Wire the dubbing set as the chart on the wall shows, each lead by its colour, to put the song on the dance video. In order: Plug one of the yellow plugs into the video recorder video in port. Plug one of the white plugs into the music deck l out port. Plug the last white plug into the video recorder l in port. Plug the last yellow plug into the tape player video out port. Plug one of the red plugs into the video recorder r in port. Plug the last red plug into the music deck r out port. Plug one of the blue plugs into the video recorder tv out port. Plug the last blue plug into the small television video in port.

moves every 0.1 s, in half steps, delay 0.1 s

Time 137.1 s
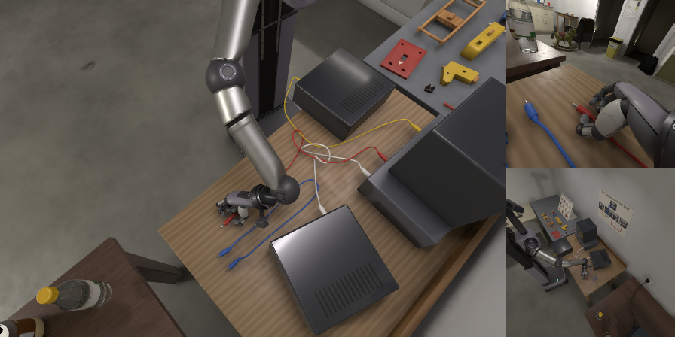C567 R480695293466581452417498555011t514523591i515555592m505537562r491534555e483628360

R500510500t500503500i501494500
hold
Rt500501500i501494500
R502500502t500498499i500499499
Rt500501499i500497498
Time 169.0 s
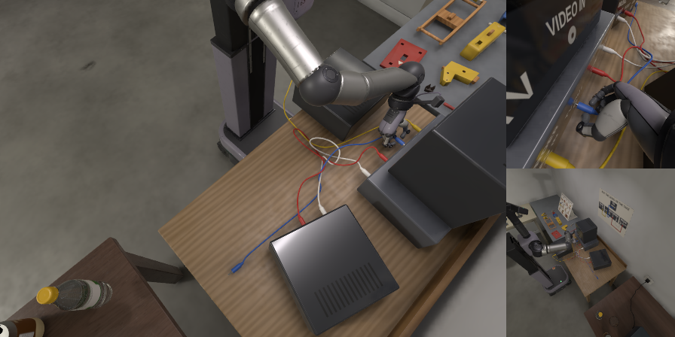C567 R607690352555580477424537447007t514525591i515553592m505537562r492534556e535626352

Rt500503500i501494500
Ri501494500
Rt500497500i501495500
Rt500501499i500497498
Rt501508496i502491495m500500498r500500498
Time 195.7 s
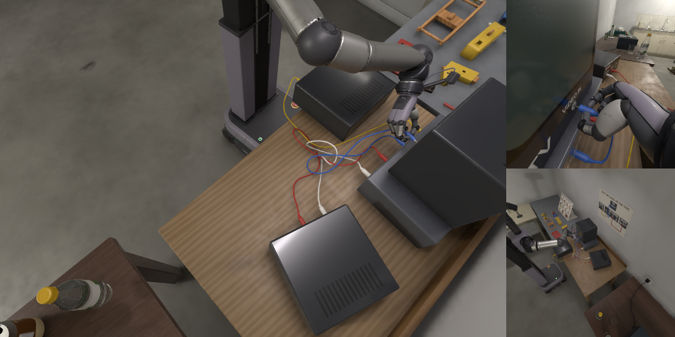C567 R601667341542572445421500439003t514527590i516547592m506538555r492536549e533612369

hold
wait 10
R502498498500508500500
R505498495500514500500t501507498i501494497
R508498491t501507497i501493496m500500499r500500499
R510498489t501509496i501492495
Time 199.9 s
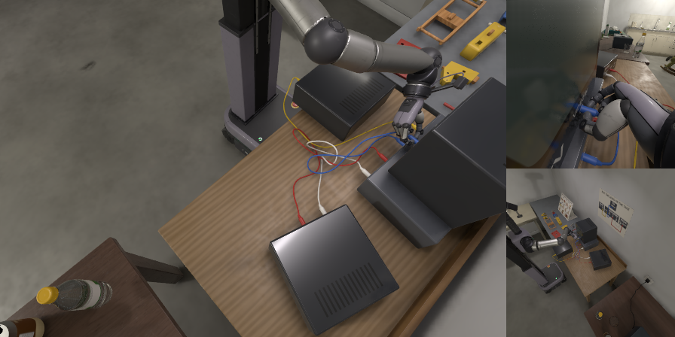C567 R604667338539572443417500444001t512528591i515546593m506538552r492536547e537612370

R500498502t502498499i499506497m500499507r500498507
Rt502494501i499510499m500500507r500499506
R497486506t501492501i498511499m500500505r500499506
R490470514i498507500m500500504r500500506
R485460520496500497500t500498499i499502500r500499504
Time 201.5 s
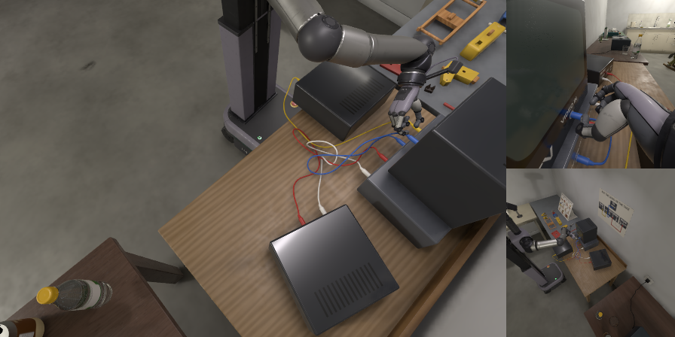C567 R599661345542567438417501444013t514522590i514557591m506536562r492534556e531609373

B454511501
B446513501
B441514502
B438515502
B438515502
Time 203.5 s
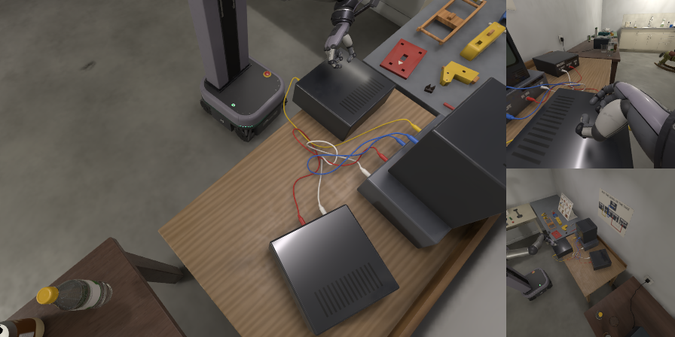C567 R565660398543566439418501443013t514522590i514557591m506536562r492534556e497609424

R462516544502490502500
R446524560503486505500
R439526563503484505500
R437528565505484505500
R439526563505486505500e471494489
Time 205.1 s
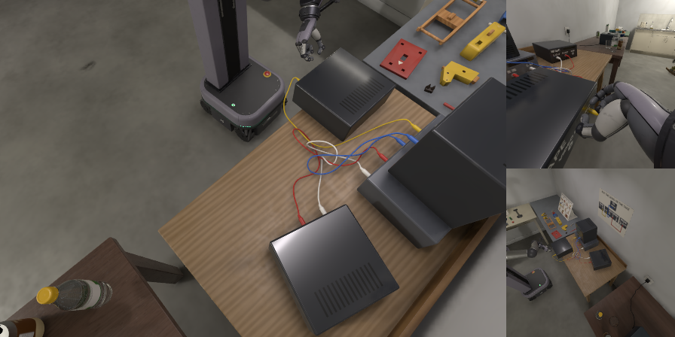C567 R547673416548571449427500431013t514522590i514557591m506536562r492534556e489609421

R509564495
R514566488
R519550483
R522528479
R522508479
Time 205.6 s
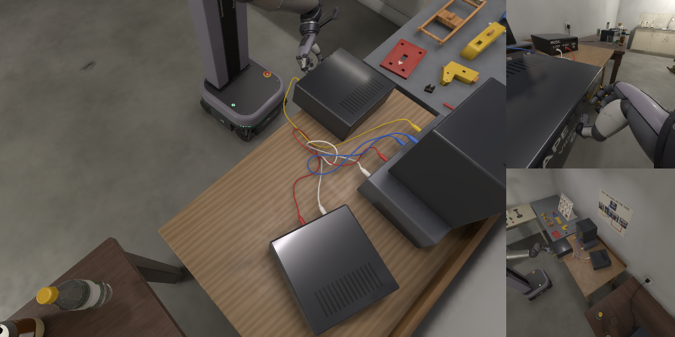C567 R550684414548571449427499432012t514522590i514557591m506536562r492534556e493614423

R526502476
R534502465i500500501
R544500455t501502500i500498500m500500499r500500499
R551500450t502505499i501495500m500500497r500500497
R555498446t503508499i501493500
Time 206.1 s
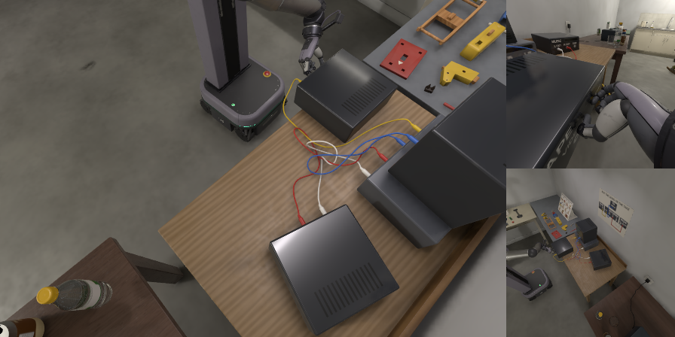C567 R552684411548571448427499432009t512524588i515555587m506537561r492534555e494614424

R553498450t503508499i501494501m500500497
R543498458t502505500i500497502m500500497r500500498
R538498464t502500501i500500503r500500498
R533498469t501497502i499502504m500500497r500500498
Rt501495502i499504504r500500498
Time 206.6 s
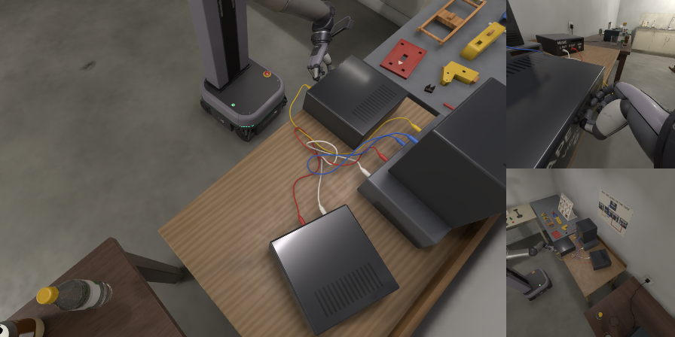C567 R559684404548571448427500432000t513531587i516550587m506537557r492534551e497614425

Rt501494503m500500498r500501498
Ri499505504m500501500
Rt501495503i499505504m500500501r500501500
Rm500500503r500500502
R512500488t501495503i499506504r500499503
R508500491m500500503
R502498500t501495502r500500502
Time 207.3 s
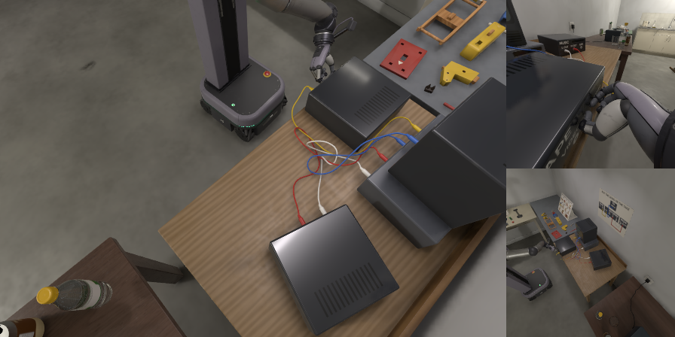C567 R560684404548571449427500431003t513528588i516551588m506537558r492534552e497614425

R488490514t501494502i499506504
R469474531t501493502i499508503m500500502r500500502e474490486
R449450550498498500500t500491502i498509502m500500503r500500502
R439422565495494495500t499490501i498510500r500499502
R439408565493490493500t499493501i499507500
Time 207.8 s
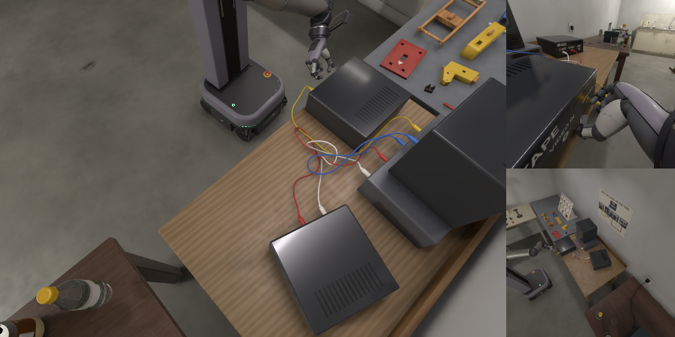C567 R554678410549570449428500430019t514517591i514561592m506537562r492534554e492611422

R446408556491488492500t498493500i499507500r500500501
R458420544491490492500t499495500i499505500
R470436532493492493500t499496500
R480456523t501498500i500502500
hold
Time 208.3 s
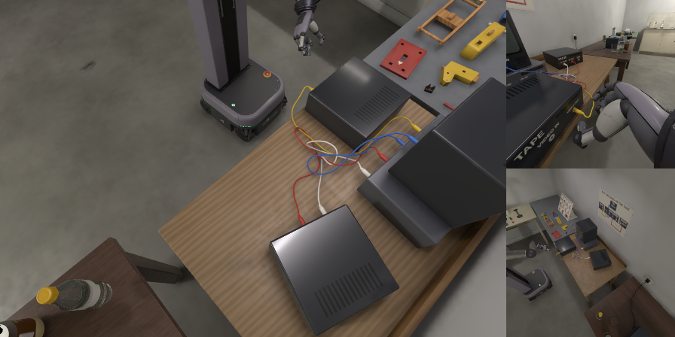C567 R545663419556565449433500426031t512510591i513569592m506537562r492534555e485603419

R495488507
Rt500499500
Re506492503
hold
hold
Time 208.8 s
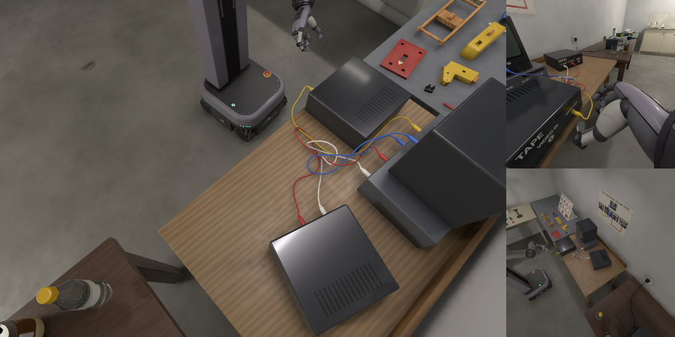C567 R545662419556565449433500426032t513509591i513569592m506537562r492534555e485602419

hold
hold
hold
hold
hold
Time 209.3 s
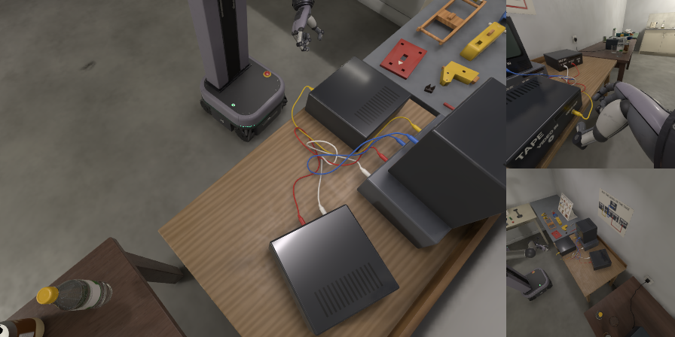C567 R545661419557565449433500426032t513509591i513569592m506537562r492534555e485602419

hold
hold
hold
hold
hold
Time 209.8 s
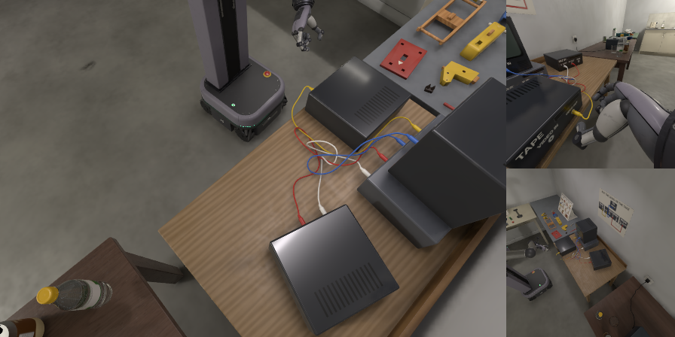C567 R545661419557565449433500426032t513509591i513569592m506537562r492534555e485602419

done
